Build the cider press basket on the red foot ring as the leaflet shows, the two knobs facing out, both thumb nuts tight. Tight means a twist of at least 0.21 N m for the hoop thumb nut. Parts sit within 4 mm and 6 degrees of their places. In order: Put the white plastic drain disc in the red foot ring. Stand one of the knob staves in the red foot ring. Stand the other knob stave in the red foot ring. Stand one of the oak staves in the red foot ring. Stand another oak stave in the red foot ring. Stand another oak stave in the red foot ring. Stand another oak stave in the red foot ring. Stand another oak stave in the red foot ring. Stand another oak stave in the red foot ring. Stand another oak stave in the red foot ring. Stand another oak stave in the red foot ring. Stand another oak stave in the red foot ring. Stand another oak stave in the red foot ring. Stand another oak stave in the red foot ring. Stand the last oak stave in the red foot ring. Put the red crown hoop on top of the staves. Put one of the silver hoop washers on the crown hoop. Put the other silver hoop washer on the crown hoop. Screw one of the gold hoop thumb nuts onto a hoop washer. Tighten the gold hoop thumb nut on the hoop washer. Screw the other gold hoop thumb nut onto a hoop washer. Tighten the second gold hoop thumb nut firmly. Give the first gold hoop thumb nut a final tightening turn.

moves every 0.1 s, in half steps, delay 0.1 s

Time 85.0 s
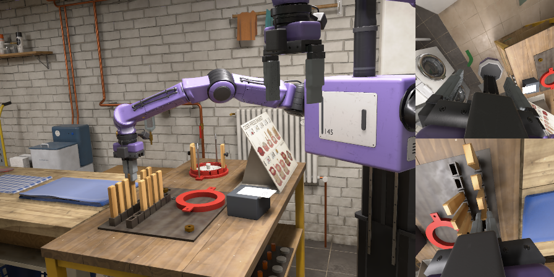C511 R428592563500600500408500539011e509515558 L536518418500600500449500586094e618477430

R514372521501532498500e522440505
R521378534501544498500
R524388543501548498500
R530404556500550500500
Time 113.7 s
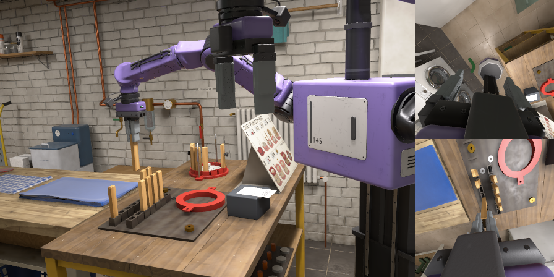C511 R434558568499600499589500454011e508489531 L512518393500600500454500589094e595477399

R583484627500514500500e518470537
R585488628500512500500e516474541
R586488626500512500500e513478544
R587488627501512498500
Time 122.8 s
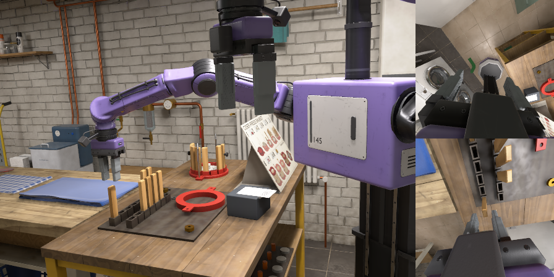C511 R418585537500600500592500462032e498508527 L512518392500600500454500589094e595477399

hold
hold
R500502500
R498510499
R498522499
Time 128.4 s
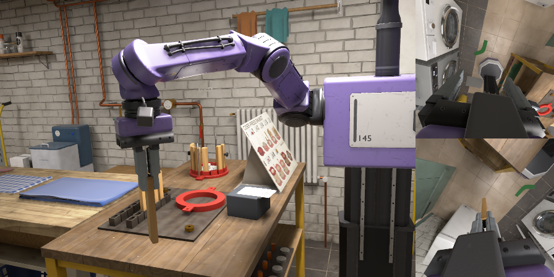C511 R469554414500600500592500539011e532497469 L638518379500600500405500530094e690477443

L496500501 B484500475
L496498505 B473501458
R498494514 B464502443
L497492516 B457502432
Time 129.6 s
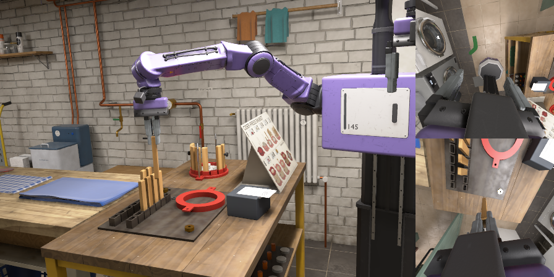C511 R457554523500600499600500499011e538497547 L597517423500600499425500566094e671477459

R499502485 L502506486 B509500485
L497506489 B521500469
R492506498 L493504496 B532499450
R490508505 L486500504 B539498437
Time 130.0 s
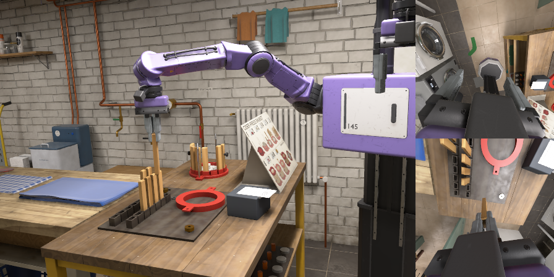C511 R455553530499600500600501494011e536497551 L589518423499600500428500570094e664477456

L486500506 B543498431
B543498432
B540498439
R506494500 B532499449
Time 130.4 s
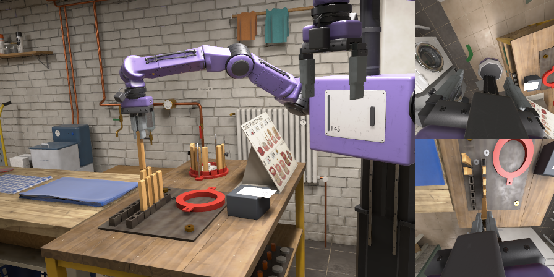C511 R439555555500600499597500475011e524497560 L551518425500600500442500582094e633477443

B521499466
R508494501 L510496501 B509500484
R509494499 L512496502
hold
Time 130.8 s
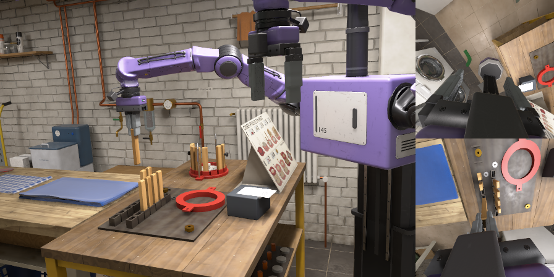C511 R433555570500600499594500465011e518497566 L530519429501600500452500587094e613477438

R506494496
hold
hold
hold
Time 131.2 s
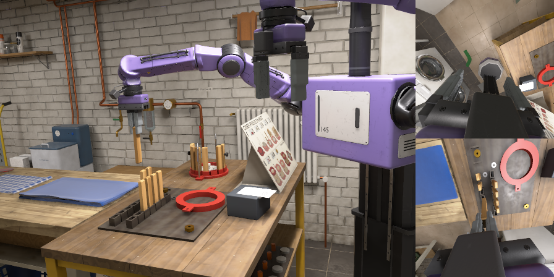C511 R435554569499600500594500465011e518497566 L533518428500600500451500587094e614477438

hold
hold
hold
hold
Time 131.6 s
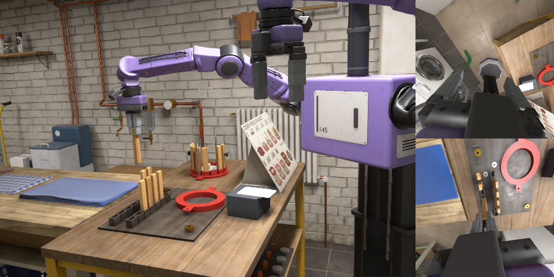C511 R434554569500600499594500465011e518497566 L532518429500600500451500587094e614477438

hold
hold
hold
R508498515500504500500
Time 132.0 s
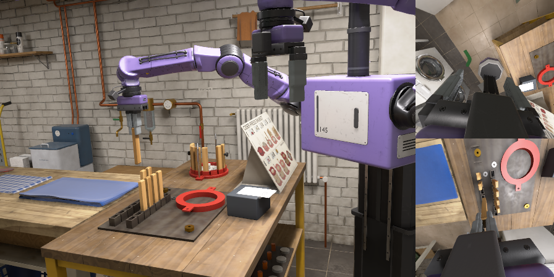C511 R434554569500600500594500465011e518497566 L532518428500600500451500587094e614477438

R513498531500508500500
R524498562500516500500
R536498591500522500500
R545498615500528500500
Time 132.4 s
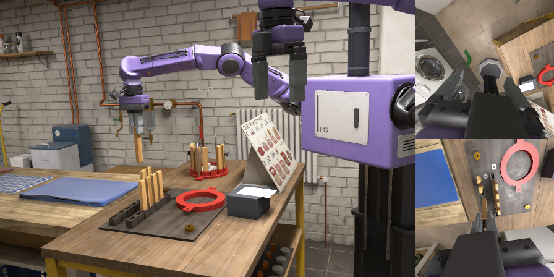C511 R435554573500600500593500462011e519495566 L532518428500600500451500587094e614477438

R551496628500530500500
R558494632501532498500
R562496629501532498500e522466524
R566496628501532498500e522468524
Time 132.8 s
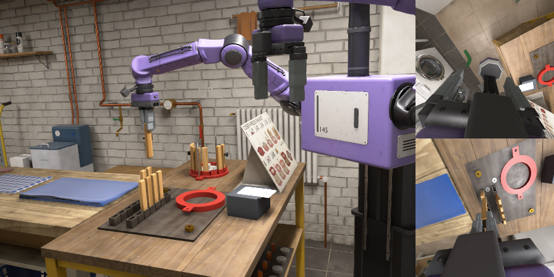C511 R443554592499600499586500448011e523488570 L532518429500600500451500587094e614477438

R569496625501532498500e522472524
R574496622500532500500
R579496622500534500500
R582496619500534500500
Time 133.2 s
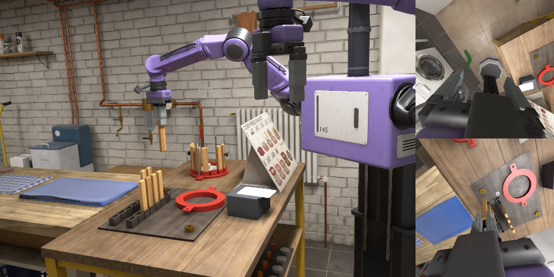C511 R453553611500600499575499434011e527483574 L532518428500600500451500587094e614477438

R587496616501534498500
R590498613501532498500
R593496610503532499500e517482526
R594496606503532499500e517484526
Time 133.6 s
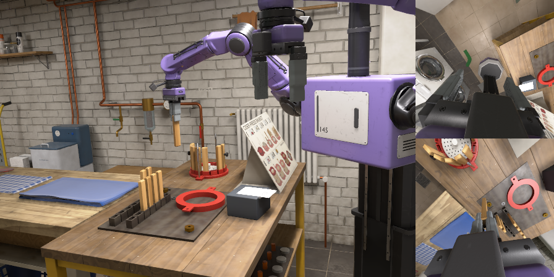C511 R466553630500600499562499421011e530479579 L532518429500600500451500587094e614477438

R599498603501532498500e514486528
R602498600501532498500
R606504595500534500500
R602520587500532500500
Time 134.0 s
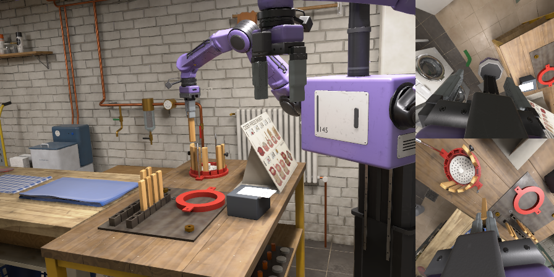C511 R481552646500600499547499412011e533476584 L532518429500600500451500587094e614477438

R595536577501530498500
R574544557501524498500
R551542537503518499500
R527528519
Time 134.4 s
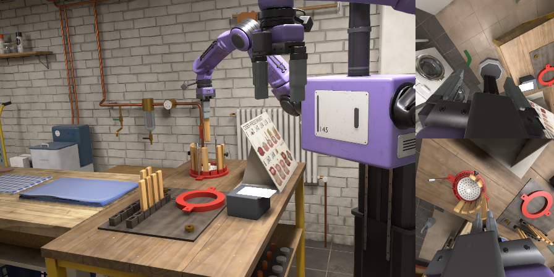C511 R497557659500600499532499405011e535475590 L532518429500600500451500587094e614477438

hold
hold
hold
hold
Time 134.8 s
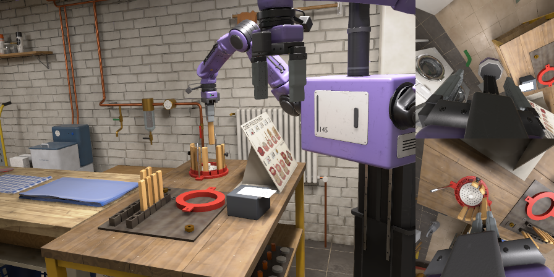C511 R500560661500600500528500404011e534475591 L532518429500600500451500587094e614477438

hold
R501512498
R502526494
R502554492
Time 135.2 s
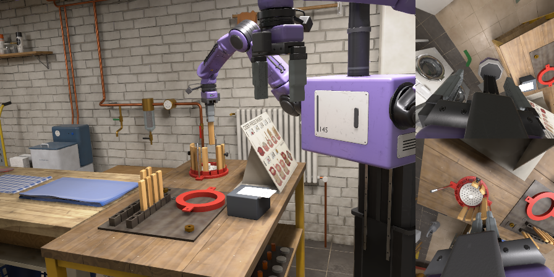C511 R500561661500600500528500404011e534476591 L532518429500600500451500587094e614477438

R500580494
R499604496497498501500e467532523
R501618498
R500614500
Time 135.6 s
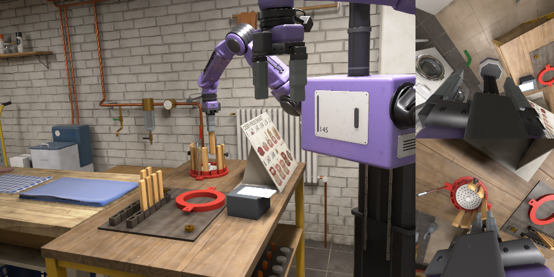C511 R500573660500600499528499404011e531478592 L532518428500600500451500587094e614477438

R503600499
R503578499
R503560499
R501546498
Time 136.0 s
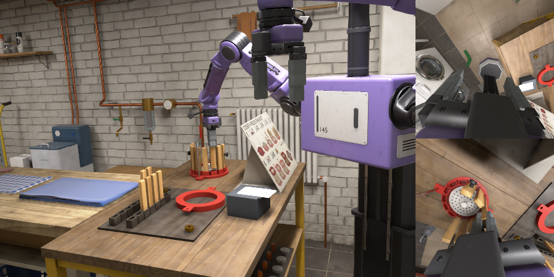C511 R500589660500600498529499404011e526484598 L532518429500600500451500587094e614477438

R500536500
R500526500
hold
hold
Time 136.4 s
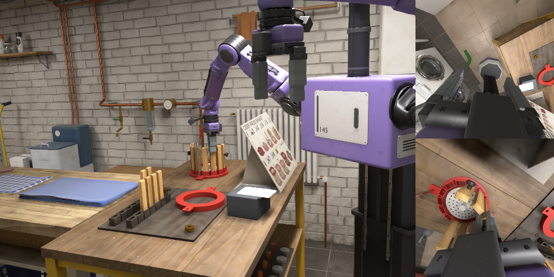C511 R500595660499600499528499404011e524487600 L532518429500600500451500587094e614477438

hold
R501500498500500500521
hold
hold
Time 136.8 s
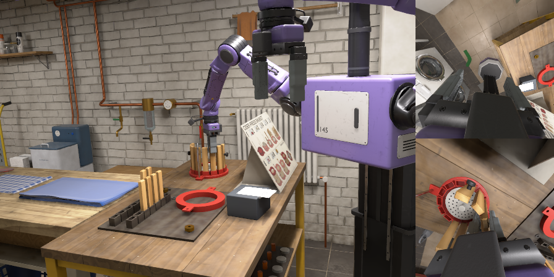C511 R500595660499600499529499404032e524487600 L532518429500600500451500587094e614477438

hold
R500496500
R500484500
R500466500
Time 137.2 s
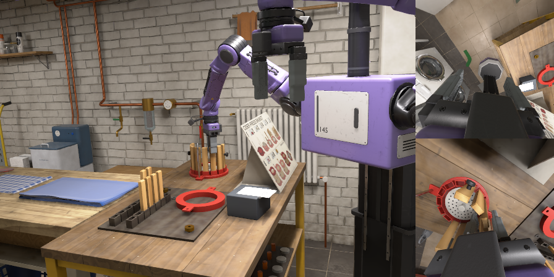C511 R500595660500600499529499404032e524487600 L532518429500600500451500587094e614477438

R500432500
R494406494500498500500
R471402474500490500500
R442416450500480500500
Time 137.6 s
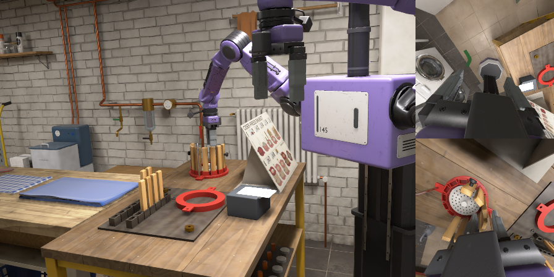C511 R500585660499600499529499404032e527483597 L532518429500600500451500587094e614477438

R419444426501472498500
R405470411501466498500e493500443
R401490401500464500500e489508444
R403502395500464500500
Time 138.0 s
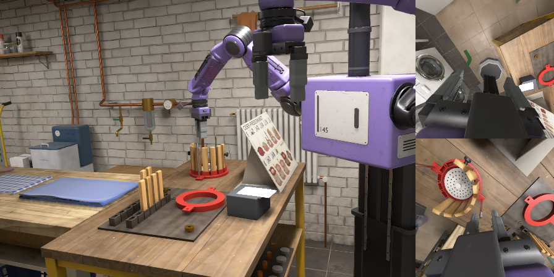C511 R487575649500600499543499410032e528480589 L532518429500600500451500587094e614477438

R410506389499464502500
R415510385500464500500
R420512382499464502500
R423514379500464500500
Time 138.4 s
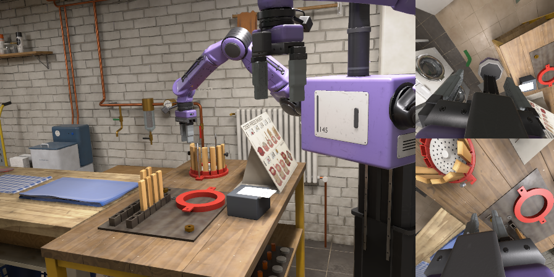C511 R473577632500600500560500420032e526482581 L532518429500600500451500587094e614477438

R428514376499464502500
R434514372500464500500
R441514370499464502500
R448514368500464500500e496522448
